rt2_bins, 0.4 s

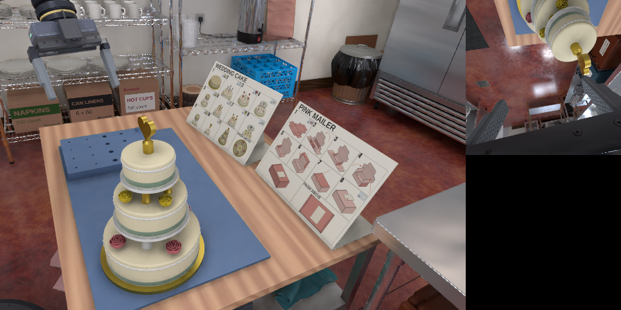R 474 -158 1237, 15 -56 -82, 97 24 1, 110. Base. Camera 410 -829 1502, 44 72 -53, 88 -47 9

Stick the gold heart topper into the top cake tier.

1 128 128 128 128 128 128 0 128 128 128
